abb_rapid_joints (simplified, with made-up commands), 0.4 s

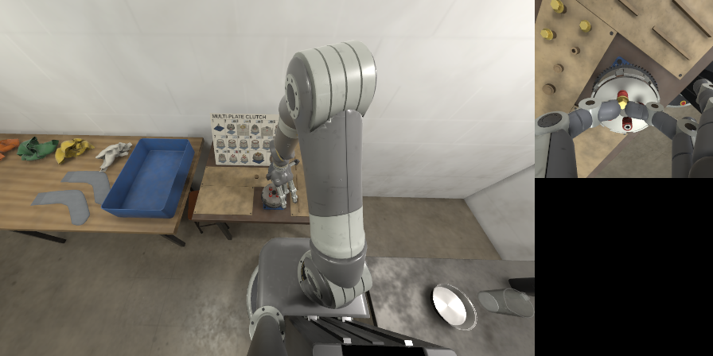R joints -24 27 -9 128 3 28 148, 454 118 111, 0 0 -100, -85 -53 -1, 4, tips 0 -16 158, 30 101 173, 0 11 160, -30 100 174. Torso joints 844. Camera 10 159 874, 55 1 -84, 3 -100 0
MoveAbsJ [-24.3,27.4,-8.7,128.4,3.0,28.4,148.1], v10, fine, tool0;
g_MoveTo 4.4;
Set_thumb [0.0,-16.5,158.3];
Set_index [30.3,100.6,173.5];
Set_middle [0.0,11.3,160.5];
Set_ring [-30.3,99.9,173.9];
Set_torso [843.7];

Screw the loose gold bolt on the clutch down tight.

MoveAbsJ [-26.4,27.4,-11.1,128.5,5.3,28.7,154.0], v30, fine, tool0;
g_MoveTo 0.0;
Set_thumb [0.0,-14.4,157.3];
Set_index [30.3,100.2,173.7];
Set_middle [0.0,8.2,158.5];
Set_ring [-30.3,99.8,174.0];
